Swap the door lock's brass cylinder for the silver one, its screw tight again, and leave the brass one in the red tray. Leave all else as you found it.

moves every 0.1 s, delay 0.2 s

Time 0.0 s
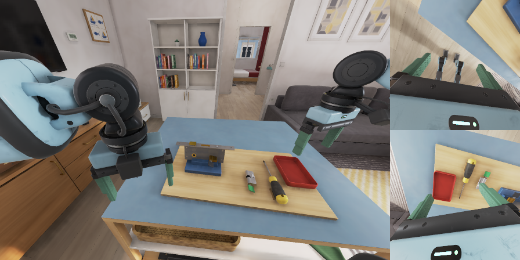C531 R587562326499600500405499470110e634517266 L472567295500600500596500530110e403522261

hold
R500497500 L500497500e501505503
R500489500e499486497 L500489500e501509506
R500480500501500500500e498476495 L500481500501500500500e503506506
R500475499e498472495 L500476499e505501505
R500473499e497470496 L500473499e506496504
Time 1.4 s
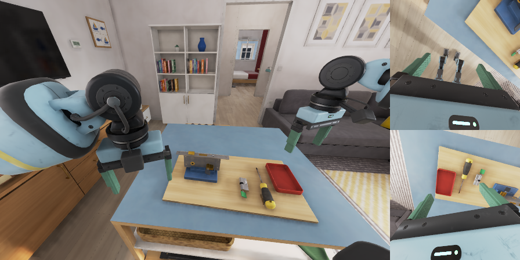C531 R585564332499600500405499470110e631513269 L470569301500600499595500530110e405540269

B501500497
B503499488
B507498472
B511497456
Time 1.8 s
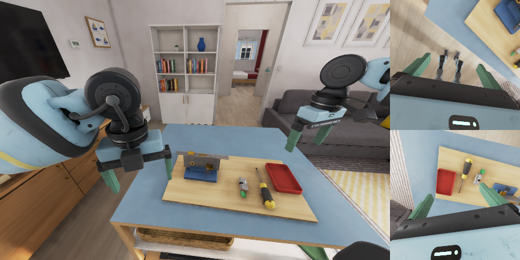C531 R585564332499600500405499470110e631513270 L470569301500600500595500530110e405540269

B514497444
B516496436
B517495433
B517495433
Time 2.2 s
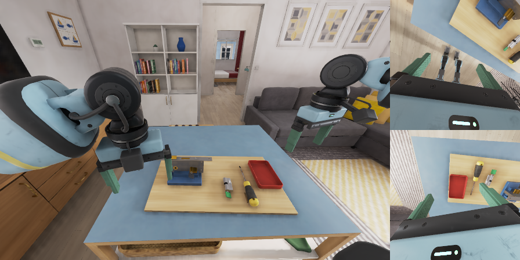C531 R585564332499600500405499470110e629513271 L470569301500600500595500530110e403540266

B515496439
R500500500 B512497450
B509498462
B506499477
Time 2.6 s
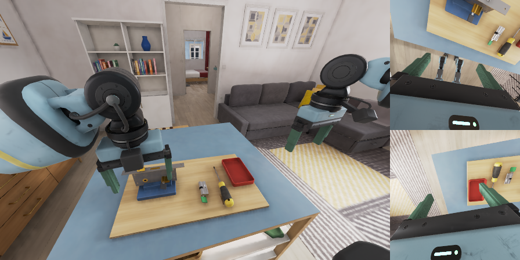C531 R585564332499600500405499470110e629513271 L470569301500600500595500530110e403540266

hold
hold
hold
hold
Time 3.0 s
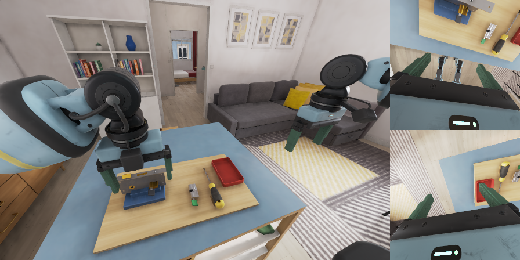C531 R585564332499600500405499470110e631513269 L470569301500600500595500530110e405540269

hold
hold
hold
hold
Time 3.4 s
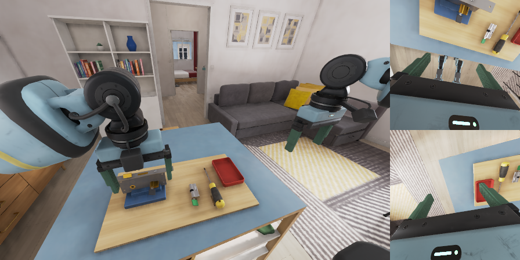C531 R585564332499600500405499470110e631513269 L470569301500600500595500530110e405540269

hold
R501501500
R503502500500502501500
R506503499500503501500
R509505499500504502500
R511508499500505503500e507509494
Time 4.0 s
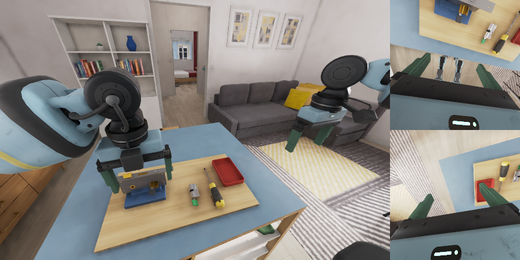C531 R586564332498600500404498472110e631514269 L470569301500600500595500530110e405540269

R512510498499507503500e508510493
R512512497499508504500e509514493
R512515497499508504500e510518494
R511518497498508505500e510521495
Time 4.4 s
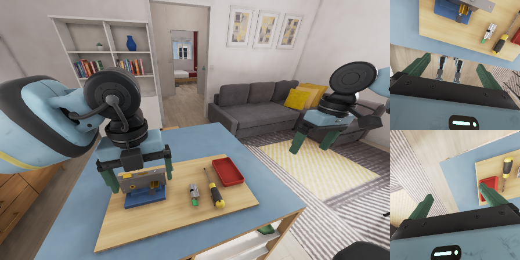C531 R590567331495600500402495479110e635518267 L470569301500600500595500530110e405540269

R509520498498508506500e510523495
R506524498497508506500e509527497
R501525498497508506500e507528499
R497528498496507506500e506532501
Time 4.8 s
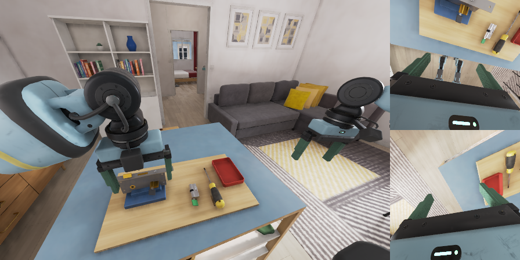C531 R595575330487599499401486491110e639528264 L470569301500600500595500530110e405540269

R491529499496506507500e504532503
R485530500496505507500e502533506
R479529501495504506500
R473528502495502505500
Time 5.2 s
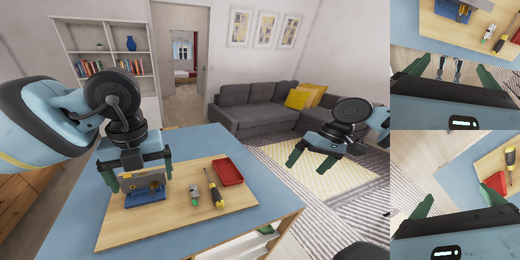C531 R593589330475597495403475504110e642541264 L470569301500600500595500530110e405540269

R468527502495500505500e491530518
R463524502496499504500e488524521
R458520503497498503500e484523525
R456517502497496502500e481521527
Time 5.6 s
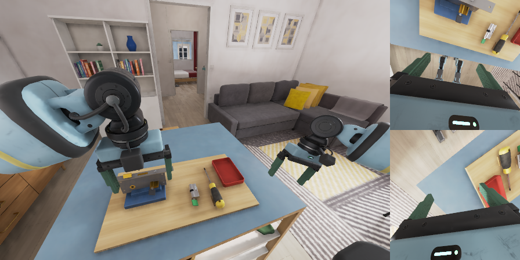C531 R580601330467594488406468508110e639556271 L470569301500600500595500530110e405540269

R455513502497495501500e479516528
R454511501498494499500e477511529
R454508500500494498500e475506529
R457505500501494497500e474502528
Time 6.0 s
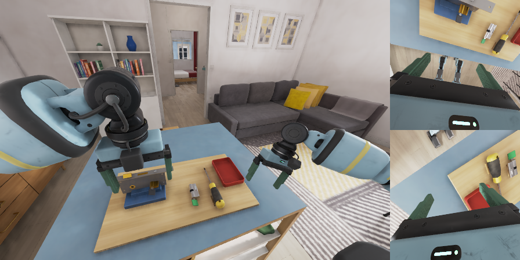C531 R561607331466592481406466504110e631565282 L470569301500600500595500530110e405540269

R460503499502493496500e474498527
R463501498503493495500e473494526
R466499498503494494500e474489524
R470499499504494493500e474488522
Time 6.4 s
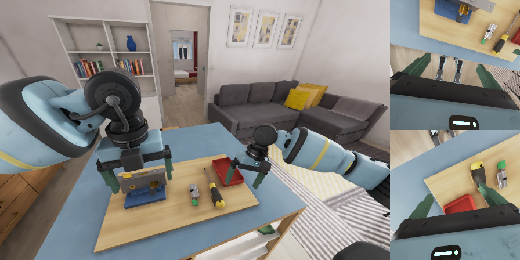C531 R542610331474594480404472493110e620566295 L470569301500600500595500530110e405540269

R474498499505494493500e476487519
R478497500505495493500e477485517
R482497500505496494500e479485514
R485497501505496494500e482485511
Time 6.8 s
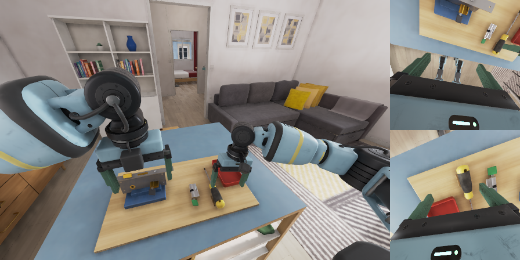C531 R529609330486598484403483483110e608561305 L470569301500600500595500530110e405540269

R488497501505497494500e484485509
R491497501504497495500e484487508
R493497501504498496500e487489506
R495498501504499496500e491491504
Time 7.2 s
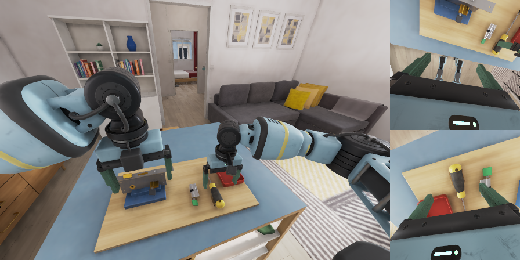C531 R523608330496599491403494477110e599554310 L470569301500600500595500530110e405540269

R497499501503499497500e493493503
R498499501
hold
hold
